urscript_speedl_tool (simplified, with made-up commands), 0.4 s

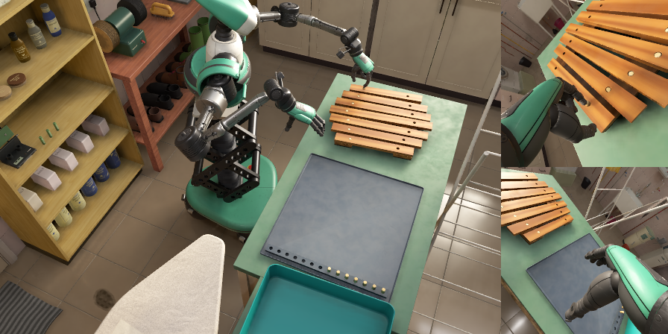R 120 1178 1134, 0 100 0, 100 0 -5, 96, tips 15 -12 123, 21 106 124, 4 106 125, -12 107 122, -28 104 102. L 415 1390 1616, -7 100 5, -79 -9 60, 25, tips 15 -19 124, 15 -74 126, 7 -44 74, -10 -40 66, -21 -39 60. Base. Camera 1449, -5 77 63, 100 6 0

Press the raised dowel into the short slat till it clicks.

right: speedl(in_tool([0.000, 0.000, 0.000, 0.00, 0.00, 0.00]), a=5)
right: rq_move(0)
right: set_thumb([0.000, 0.000, 0.000])
right: set_index([0.000, 0.000, 0.000])
right: set_middle([0.000, 0.000, 0.000])
right: set_ring([0.000, 0.000, 0.000])
right: set_little([0.000, 0.000, 0.000])
left: speedl(in_tool([-0.003, -0.005, 0.065, 0.00, 0.00, 0.00]), a=5)
left: rq_move(189)
left: set_thumb([0.000, 0.000, 0.000])
left: set_index([0.000, 0.000, 0.000])
left: set_middle([0.000, 0.000, 0.000])
left: set_ring([0.000, 0.000, 0.000])
left: set_little([0.000, 0.000, 0.000])
set_base([0.000, 0.000, 0.000])
